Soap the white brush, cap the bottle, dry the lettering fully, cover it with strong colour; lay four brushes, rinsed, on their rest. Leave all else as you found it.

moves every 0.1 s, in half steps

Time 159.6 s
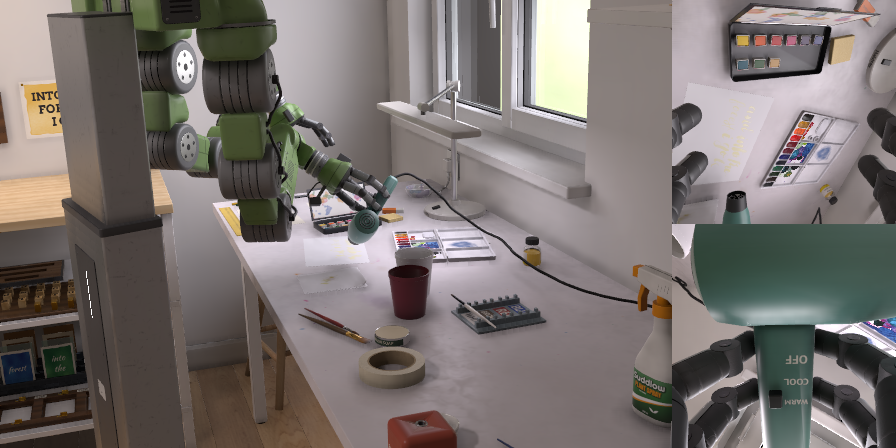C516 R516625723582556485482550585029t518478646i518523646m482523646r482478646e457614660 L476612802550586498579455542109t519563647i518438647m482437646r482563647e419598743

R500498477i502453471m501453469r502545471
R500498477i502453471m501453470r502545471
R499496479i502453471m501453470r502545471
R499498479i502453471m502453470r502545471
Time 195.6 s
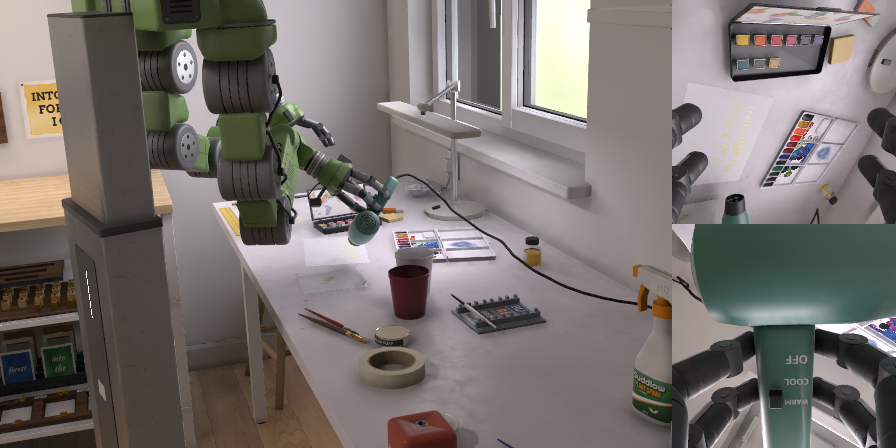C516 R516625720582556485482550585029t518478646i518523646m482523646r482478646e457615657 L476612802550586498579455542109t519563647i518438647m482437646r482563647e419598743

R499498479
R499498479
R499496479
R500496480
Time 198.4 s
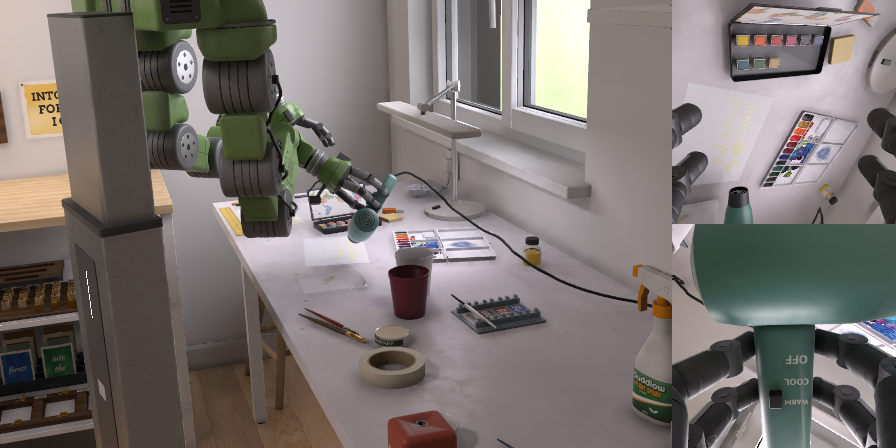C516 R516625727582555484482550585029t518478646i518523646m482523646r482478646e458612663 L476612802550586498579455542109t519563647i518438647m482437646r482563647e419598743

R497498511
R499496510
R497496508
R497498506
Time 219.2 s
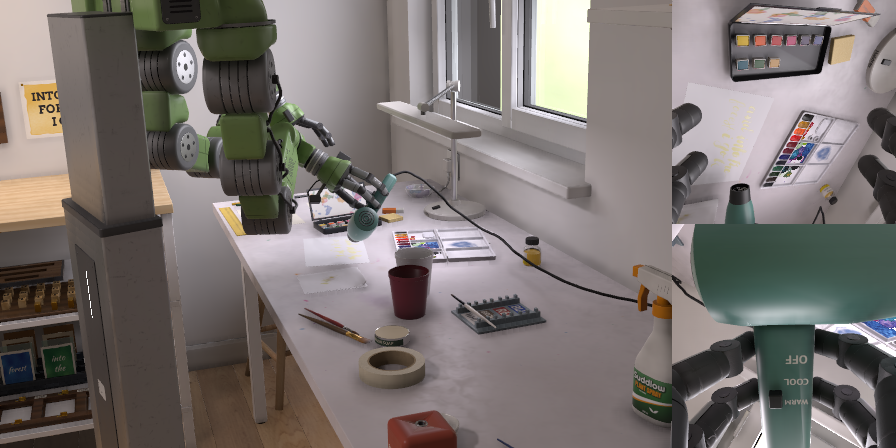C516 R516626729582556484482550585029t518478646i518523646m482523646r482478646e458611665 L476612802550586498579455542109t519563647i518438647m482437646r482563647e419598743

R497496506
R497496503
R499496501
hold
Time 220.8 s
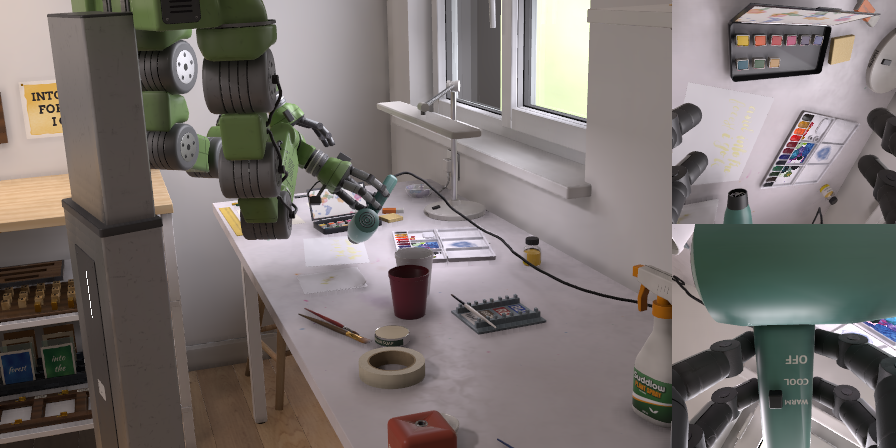C516 R516625725582556485482550585029t518478646i518523646m482523646r482478646e458613661 L476612802550586498579455542109t519563647i518438647m482437646r482563647e419598743

R499498479
R500498477
R500496477
R500498477
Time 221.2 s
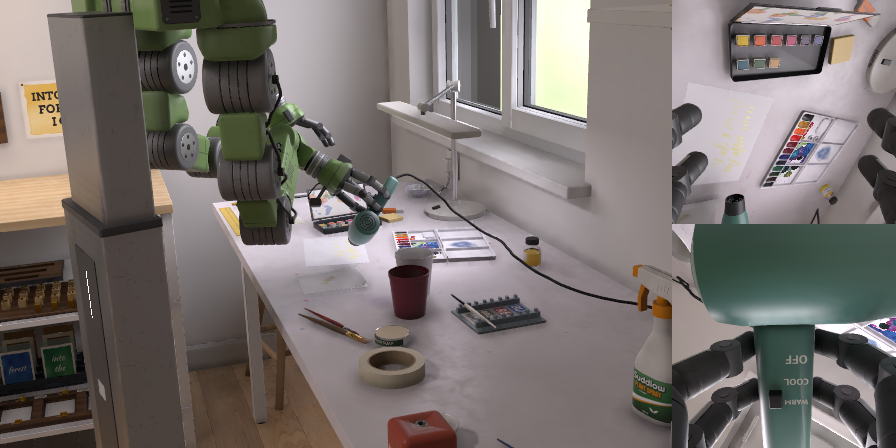C516 R516625721582556485482550585029t518478646i518523646m482523646r482478646e457615657 L476612802550586498579455542109t519563647i518438647m482437646r482563647e419598743

R500498477
R499498479
R499496479
R499496482
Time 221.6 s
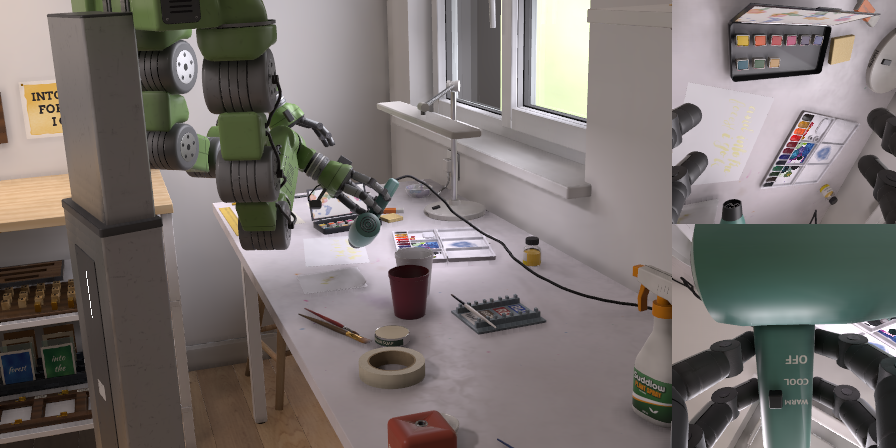C516 R516625716582556485482550585029t518478646i518523646m482523646r482478646e457616654 L476612802550586498579455542109t519563647i518438647m482437646r482563647e419598743

R500498483
R500498486
R499498487
R499498490
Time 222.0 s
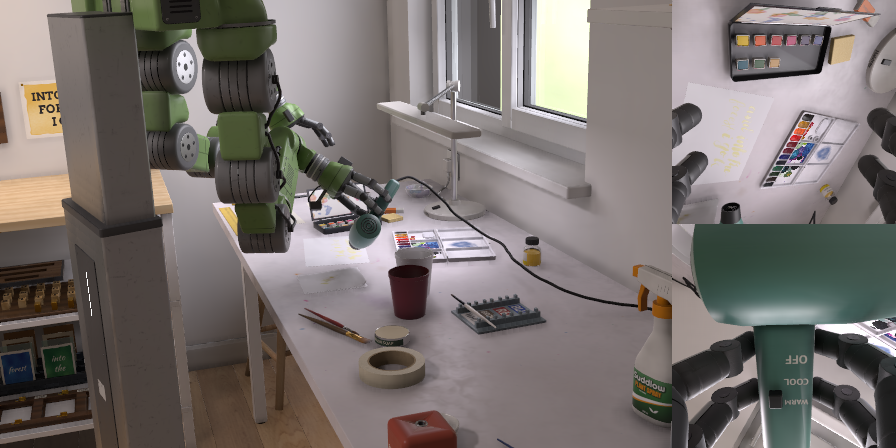C516 R516625714582556485482550585029t518478646i518523646m482523646r482478646e457617651 L476612802550586498579455542109t519563647i518438647m482437646r482563647e419598743

R500498492
hold
hold
R497498500
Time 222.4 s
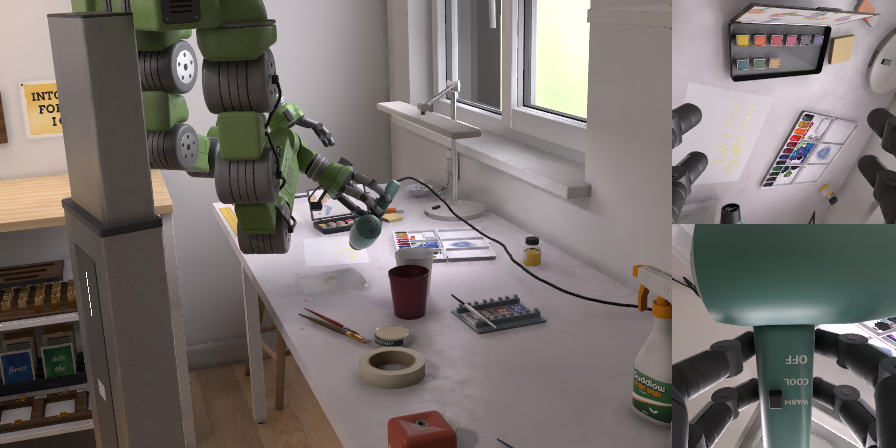C516 R516625713582556485482550585029t518478646i518523646m482523646r482478646e457617651 L476612802550586498579455542109t519563647i518438647m482437646r482563647e419598743

R497496503
R497496506
R497498508
R497498508
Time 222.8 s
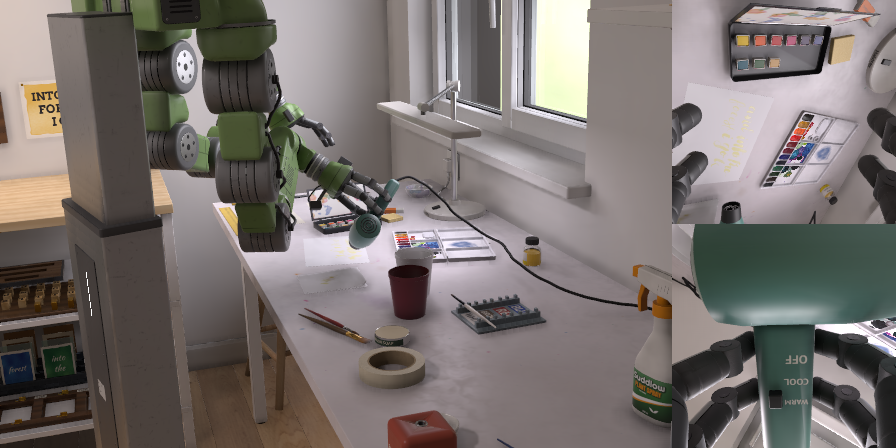C516 R516625715582556485482550585029t518478646i518523646m482523646r482478646e457616652 L476612802550586498579455542109t519563647i518438647m482437646r482563647e419598743

R497498511
R497496514
R499496516
R499496516
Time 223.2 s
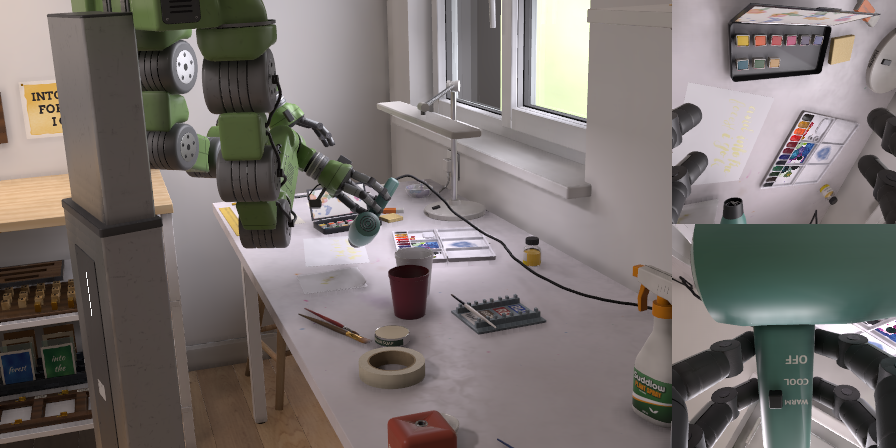C516 R516625719582556484482550585029t518478646i518523646m482523646r482478646e457615655 L476612802550586498579455542109t519563647i518438647m482437646r482563647e419598743

R497498517
R497498517
R499496518
R499496518
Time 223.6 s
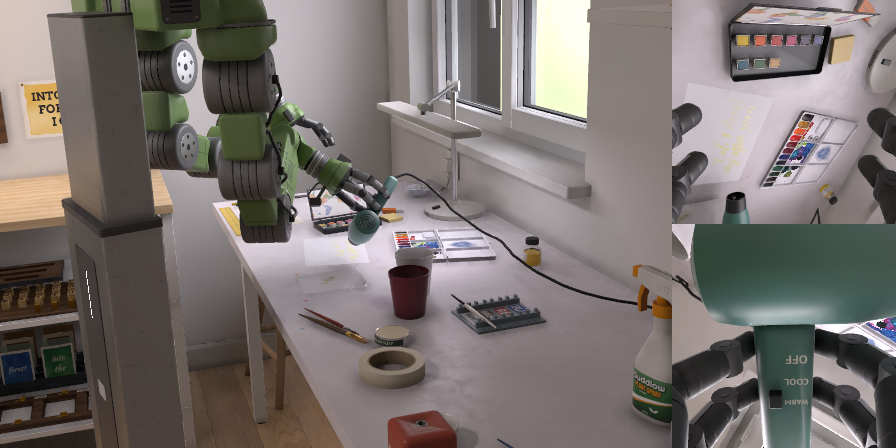C516 R516625723582555484482550585029t518478646i518523646m482523646r482478646e457614659 L476612802550586498579455542109t519563647i518438647m482437646r482563647e419598743

R497496517
R497498517
R497498514
R497498514
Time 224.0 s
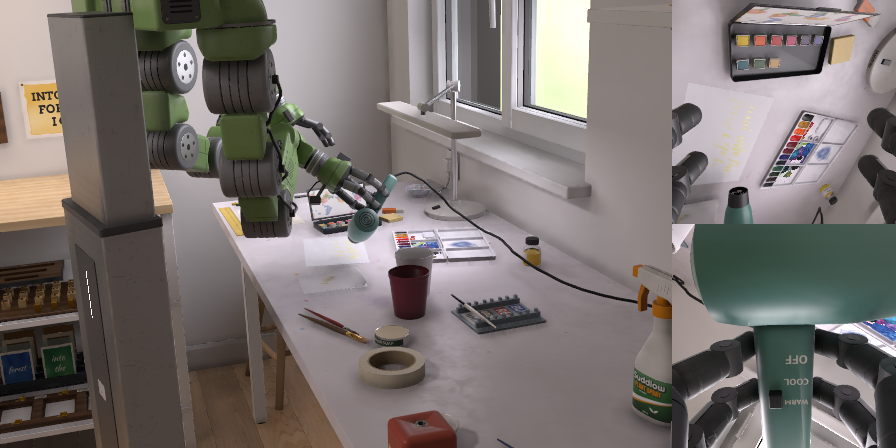C516 R516625727582555484482550585029t518478646i518523646m482523646r482478646e458612662 L476612802550586498579455542109t519563647i518438647m482437646r482563647e419598743

R499496513
R499496510
R497496508
R497498506
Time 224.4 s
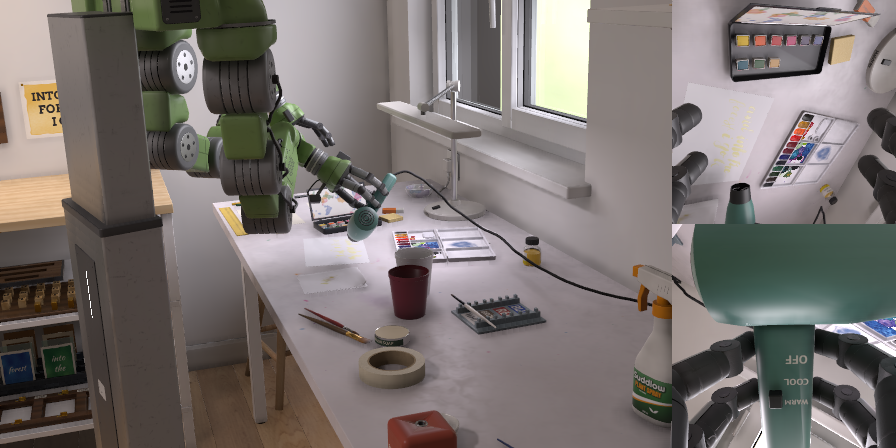C516 R516625730582556484482550585029t518478646i518523646m482523646r482478646e458611665 L476612802550586498579455542109t519563647i518438647m482437646r482563647e419598743

R497498503
R499496501
hold
hold
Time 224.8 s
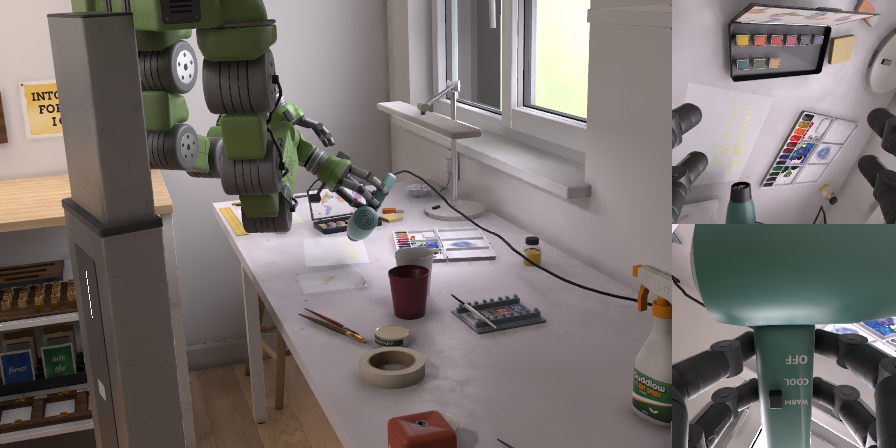C516 R516625731582556485482550585029t518478646i518523646m482523646r482478646e458611666 L476612802550586498579455542109t519563647i518438647m482437646r482563647e419598743

hold
R499498496
hold
R499496493
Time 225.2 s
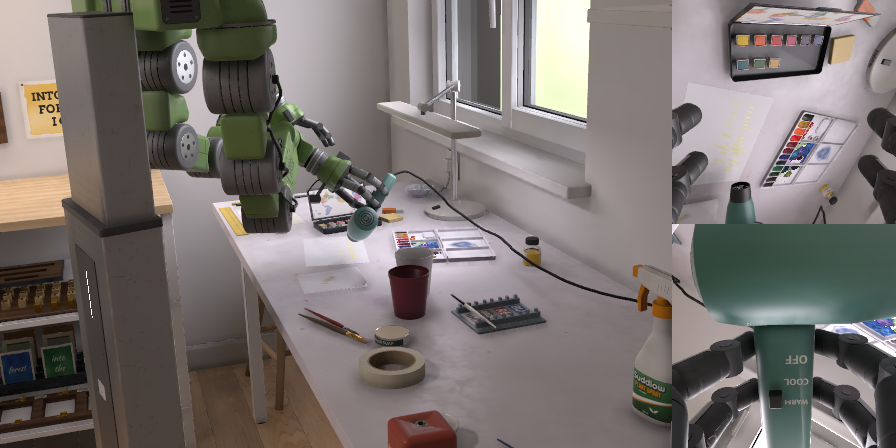C516 R516626730582556485482550585029t518478646i518523646m482523646r482478646e458611666 L476612802550586498579455542109t519563647i518438647m482437646r482563647e419598743

R499496490
R499496487
R499498484
R500498483
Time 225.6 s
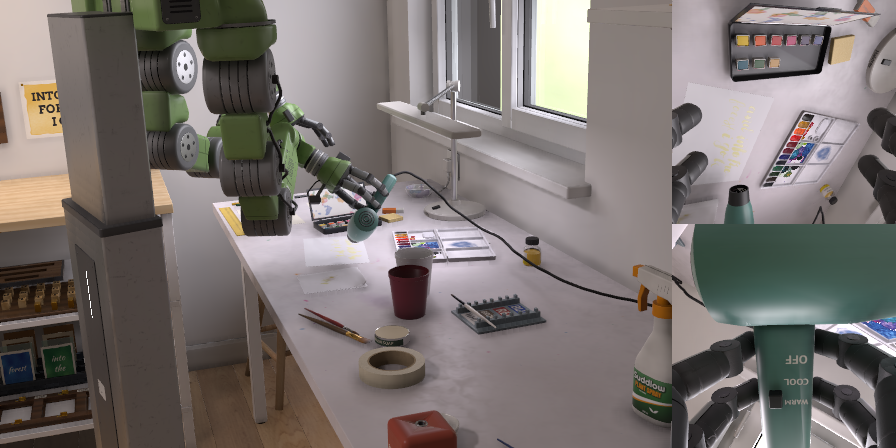C516 R516626728582556485482550585029t518478646i518523646m482523646r482478646e458612664 L476612802550586498579455542109t519563647i518438647m482437646r482563647e419598743

R500496483
R500496480
R499498479
R500498477
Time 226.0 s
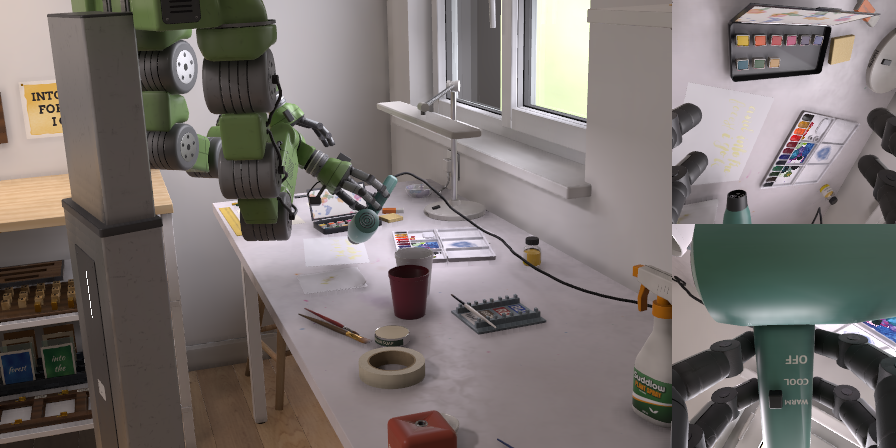C516 R516625724582556485482550585029t518478646i518523646m482523646r482478646e457613660 L476612802550586498579455542109t519563647i518438647m482437646r482563647e419598743

R500498477
R500496477
R499498476
R500498477
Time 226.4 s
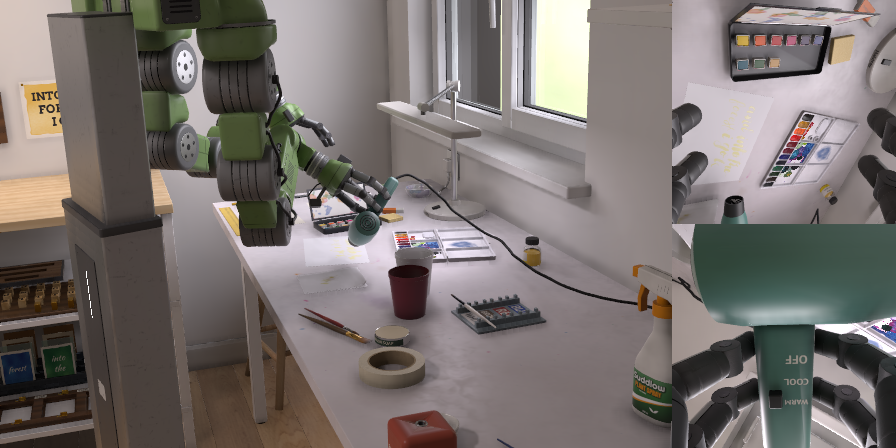C516 R516626719582556485482550585029t518478646i518523646m482523646r482478646e457615656 L476612802550586498579455542109t519563647i518438647m482437646r482563647e419598743

R499498479
R500496480
R499496482
R500496483
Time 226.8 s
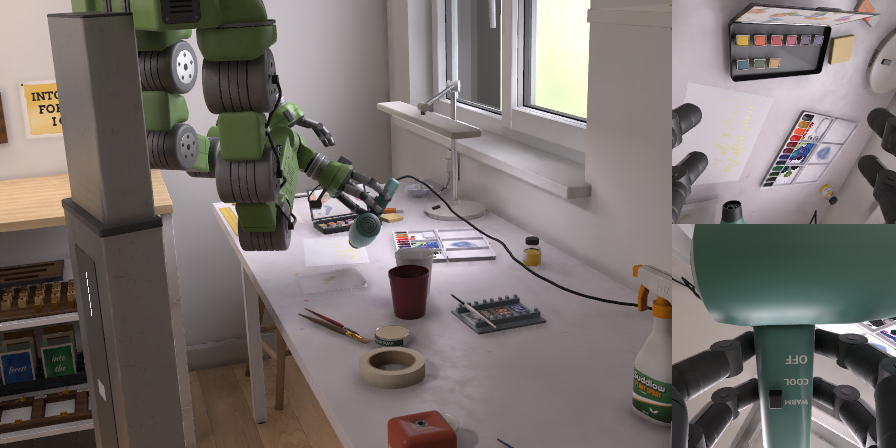C516 R516625715582556485482550585029t518478646i518523646m482523646r482478646e457616653 L476612802550586498579455542109t519563647i518438647m482437646r482563647e419598743

R499498484
R499498487
R499498490
R499498493
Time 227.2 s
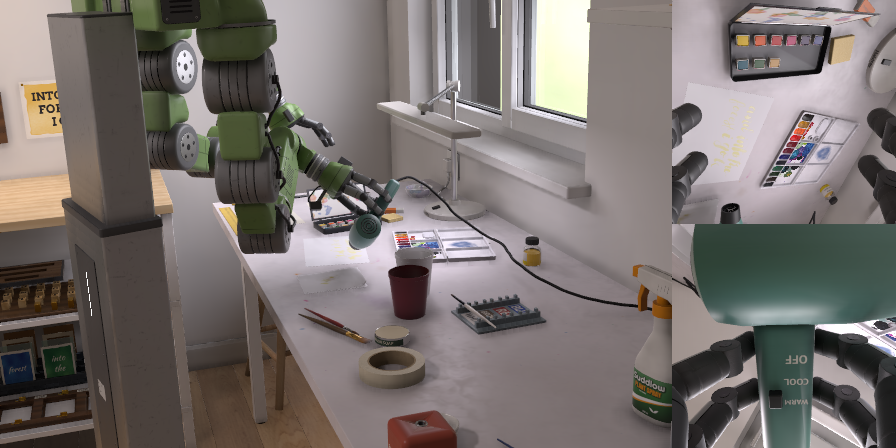C516 R516625713582556485482550585029t518478646i518523646m482523646r482478646e457617651 L476612802550586498579455542109t519563647i518438647m482437646r482563647e419598743

hold
hold
R499498499
R499498501
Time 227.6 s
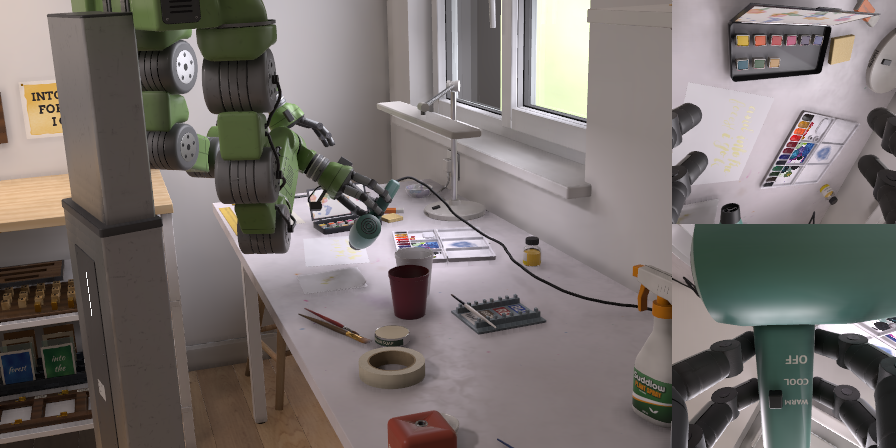C516 R516625713582556485482550585029t518478646i518523646m482523646r482478646e457617651 L476612802550586498579455542109t519563647i518438647m482437646r482563647e419598743

R499498504
R497496508
R497496511
R497498511
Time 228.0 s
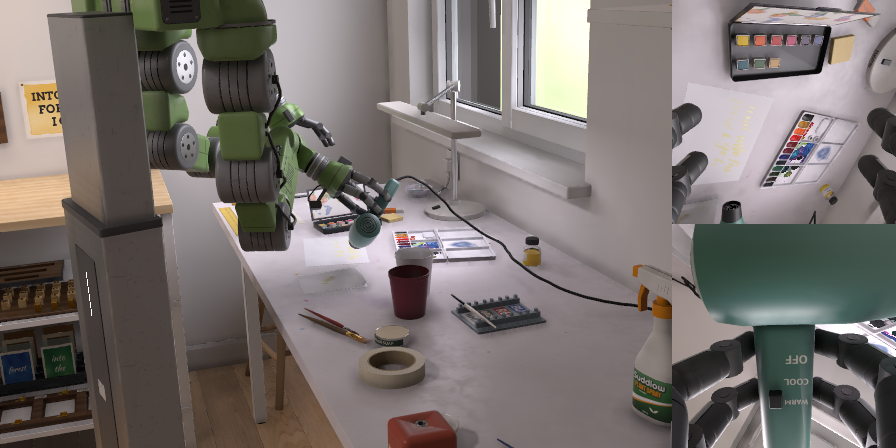C516 R516625716582556485482550585029t518478646i518523646m482523646r482478646e457616653 L476612802550586498579455542109t519563647i518438647m482437646r482563647e419598743

R499498513
R499496516
R497496517
R497498517
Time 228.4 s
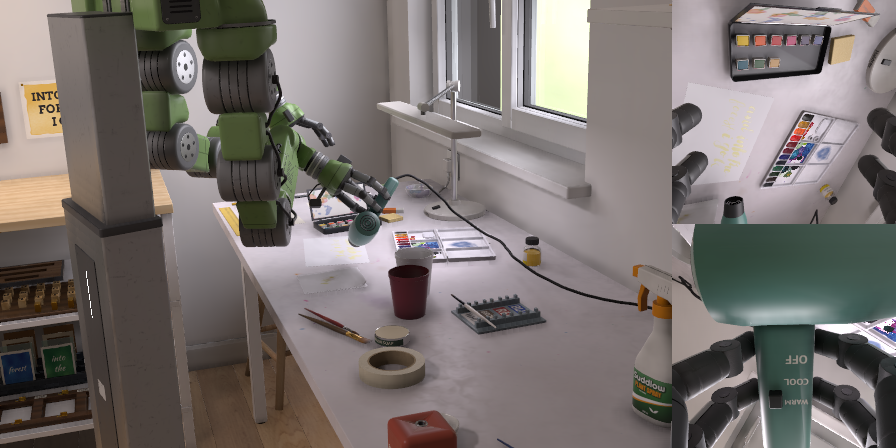C516 R516625720582556484482550585029t518478646i518523646m482523646r482478646e457615656 L476612802550586498579455542109t519563647i518438647m482437646r482563647e419598743

R497498517
R497496517
R497496517
R499496518
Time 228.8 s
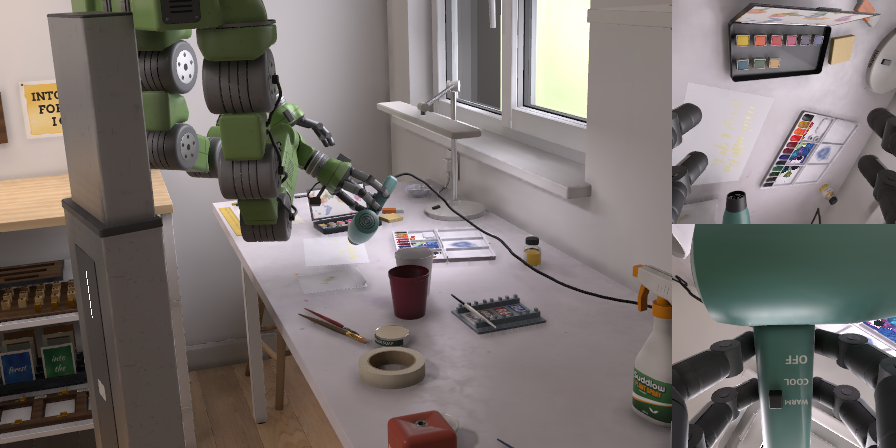C516 R516625724582555484482550584029t518478646i518523646m482523646r482478646e457614660 L476612802550586498579455542109t519563647i518438647m482437646r482563647e419598743

R497498517
R499498516
R497498514
R497496511
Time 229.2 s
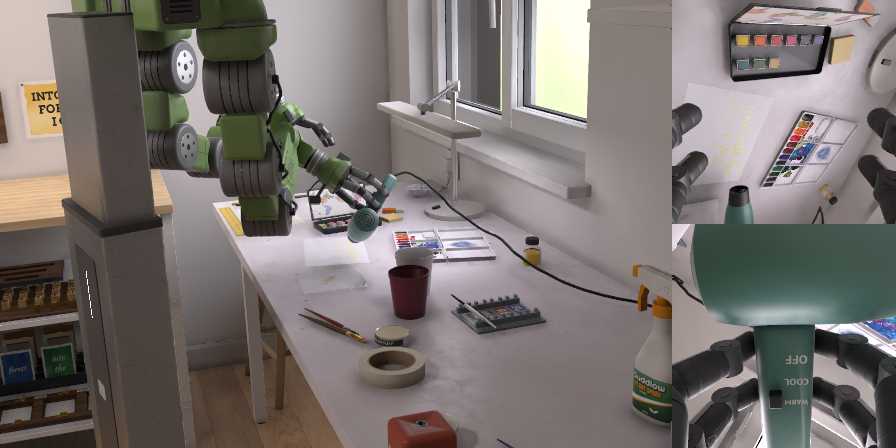C516 R516626728582556484482550584029t518478646i518523646m482523646r482478646e458612663 L476612802550586498579455542109t519563647i518438647m482437646r482563647e419598743

R499496510
R499496510
R497498506
R497498503
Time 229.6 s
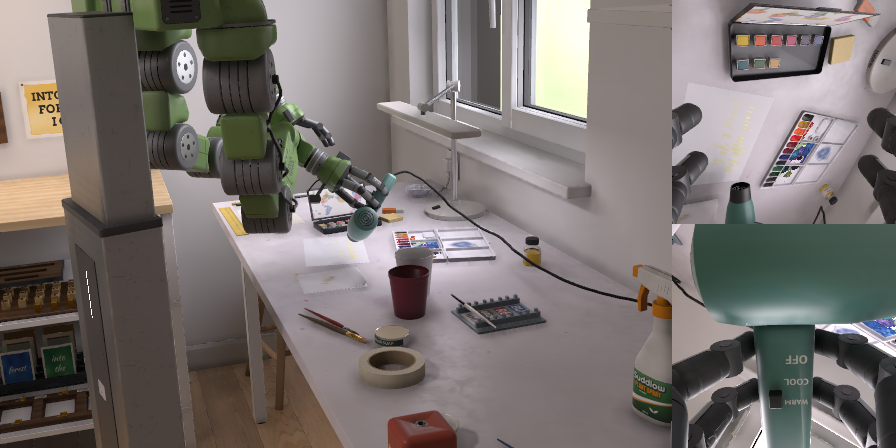C516 R515626730582556484482550585029t518478646i518523646m482523646r482478646e458611665 L476612802550586498579455542109t519563647i518438647m482437646r482563647e419598743

R499496501
hold
hold
hold
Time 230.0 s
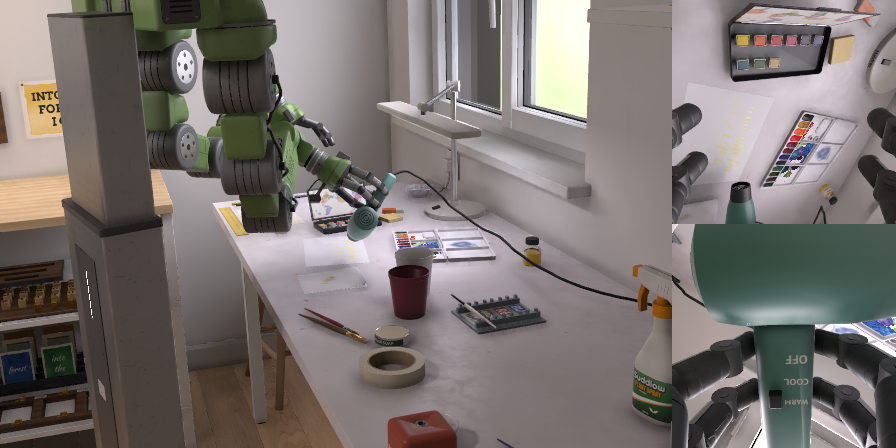C516 R516625731582556485482550585029t518478646i518523646m482523646r482478646e458611666 L476612802550586498579455542109t519563647i518438647m482437646r482563647e419598743

R506490486501496504500
R517484472503494511500
R530476453506490520500
R541470436508486525500
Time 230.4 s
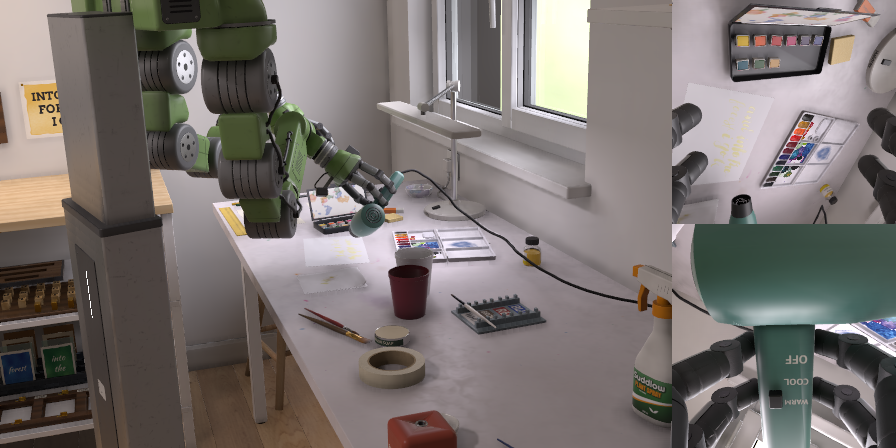C516 R520622724576565491471545585029t518478646i518523646m482523646r482478646e460612661 L476612802551586498579455542109t519563647i518438647m482437646r482563647e419598743

R550466425510486527500
R552464419510486527500
R552466417510488524500
R552468417508492523500
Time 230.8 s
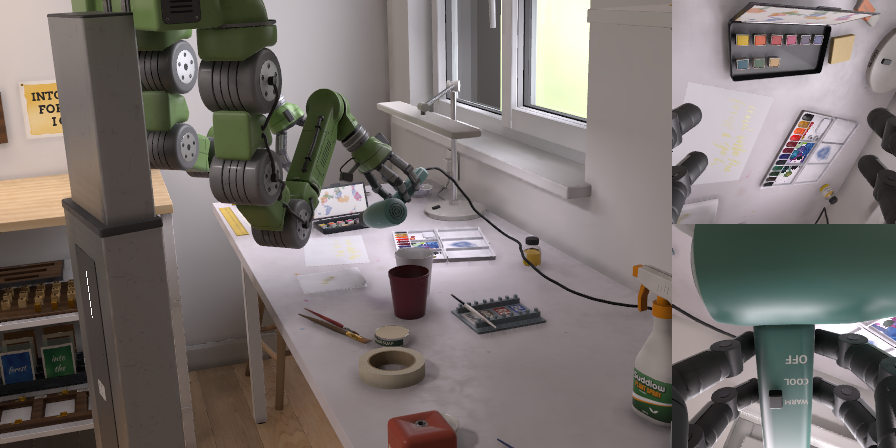C516 R532616707562578504455531584029t518478646i518523646m482523646r482478646e466614650 L476612802551586498579455542109t519563647i518438647m482437646r482563647e419598743

R555470414507496518500
R557472410506498517500
R558476405504500516500
R561476403503502514500
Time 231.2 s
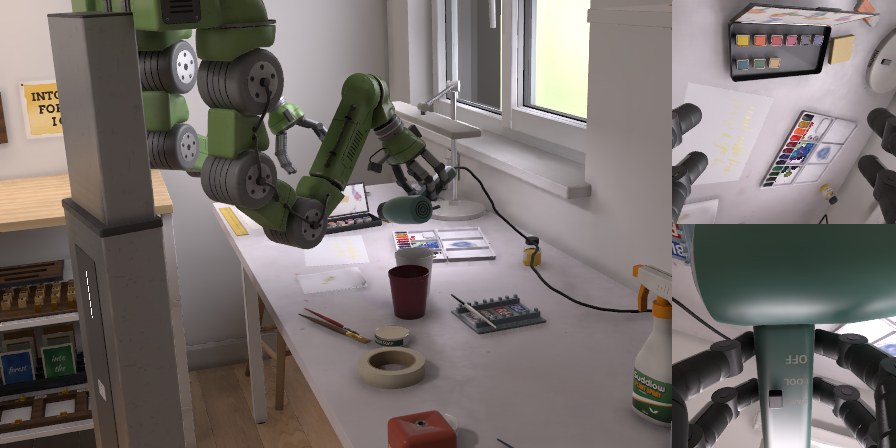C516 R544611687551585509451521584029t518478646i518523646m482523646r482478646e472611643 L476612802551586498579455542109t519563647i518438647m482437646r482563647e419598743

R562480398503506511500e530476470 Le501502501
R561482397501510510500
R561484397499512507500
R561486397497514503500
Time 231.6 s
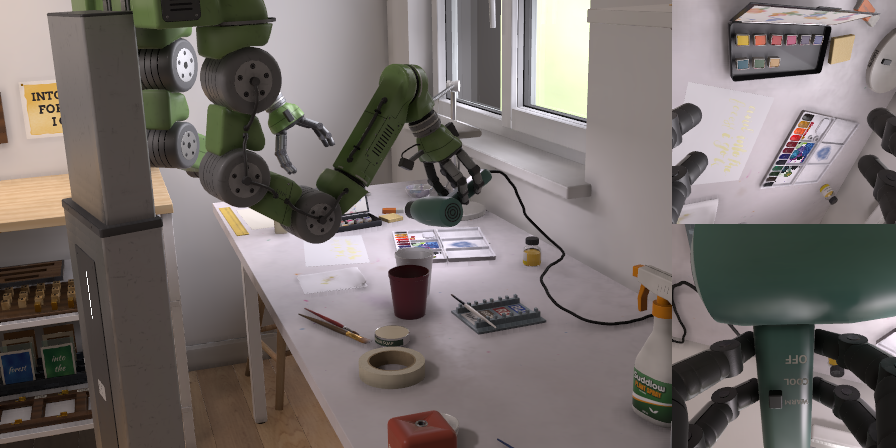C516 R558607665546589506455517588029t518478646i518523646m482523646r482478646e479607637 L476612802551586498579455542109t519563647i518438647m482437646r482563647e419598743

R560486395494518500500
R560488395493522499500
R560492395493524496500t501533483i499453471m499453470r499545472
R557494395492524494500i499453471m499453470r499545472
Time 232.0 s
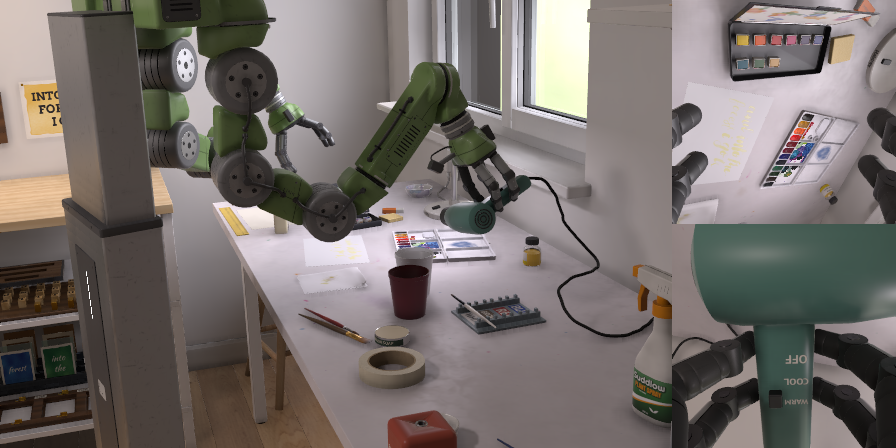C516 R571606641547588495470521593029t518478646i518523646m482523645r482478646e487604632 L476612802550586498579455542109t519563647i518438647m482437646r482563647e419598743

R557496395490524493500t501533484i499453471m499453471r499545472
R554496395492526491500i499453471m499453471r499545472
R553498394492524491500i499453471m499453471r499545472
R548500393493522493500
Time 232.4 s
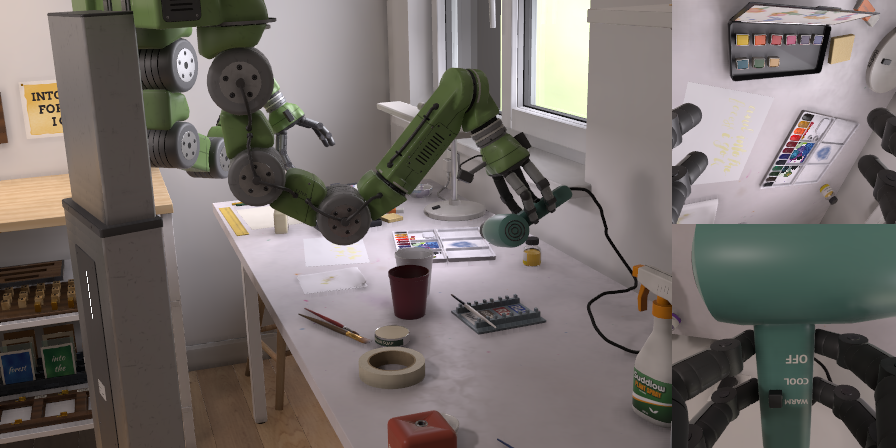C516 R584606618549585482488528595028t519478646i518523646m482523646r482478646e495604626 L476612802550586498579455542109t519563647i518438647m482437646r482563647e419598743

R541500397494520494500
R536502402494520497500
R526504410496516501500
R516508417499512504500
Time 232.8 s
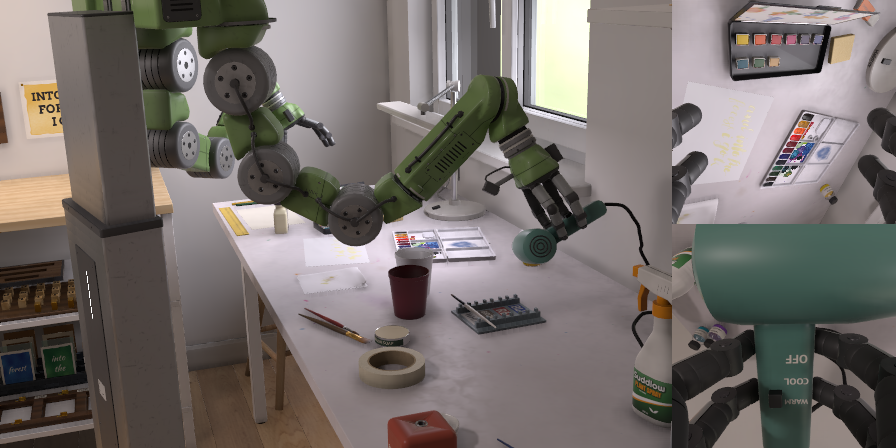C516 R591607596546585473500530595028t519478646i518523646m482523646r482478646e501603619 L476612802550586498579455542109t519563647i518438647m482437646r482563647e419598743

R502512422501506510500
R489514426504502518500
R475516438507498524500
R465518453510494524500
